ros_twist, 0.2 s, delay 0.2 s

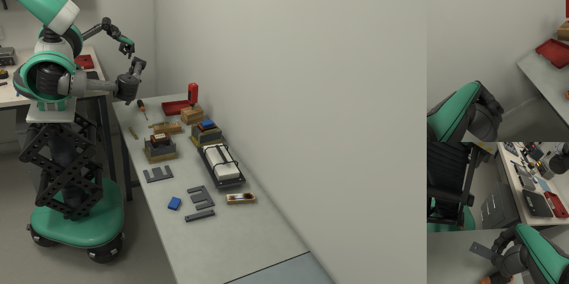R 325 175 93, 17 -10 -98, -85 50 -19, 6, tips 13 35 123, 23 55 124, 6 58 124, -11 43 56, -22 42 51. L 350 435 225, 0 1 -100, -98 -20 0, 0, tips 21 -44 81, 17 -48 125, 6 -44 75, -10 -40 66, -22 -39 59. Base. Camera 279 -1469 1005, 26 76 -59, 96 -27 8

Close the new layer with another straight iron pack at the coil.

right_twist: {linear: {x: 0.000, y: 0.000, z: 0.000}, angular: {x: 0.00, y: 0.00, z: 0.00}}
right_gripper: {position: 0.000}
right_thumb: {thumb_x: 0.000, thumb_y: 0.000, thumb_z: 0.000}
right_index: {index_x: 0.000, index_y: 0.000, index_z: 0.000}
right_middle: {middle_x: 0.000, middle_y: 0.000, middle_z: 0.000}
right_ring: {ring_x: 0.000, ring_y: 0.000, ring_z: 0.000}
right_little: {little_x: 0.000, little_y: 0.000, little_z: 0.000}
left_twist: {linear: {x: 0.000, y: 0.000, z: 0.000}, angular: {x: 0.00, y: 0.00, z: 0.00}}
left_gripper: {position: 0.000}
left_thumb: {thumb_x: 0.000, thumb_y: 0.000, thumb_z: 0.000}
left_index: {index_x: 0.000, index_y: 0.000, index_z: 0.000}
left_middle: {middle_x: 0.000, middle_y: 0.000, middle_z: 0.000}
left_ring: {ring_x: 0.000, ring_y: 0.000, ring_z: 0.000}
left_little: {little_x: 0.000, little_y: 0.000, little_z: 0.000}
cmd_vel: {linear: {x: -0.013, y: 0.133}, angular: {z: 0.00}}
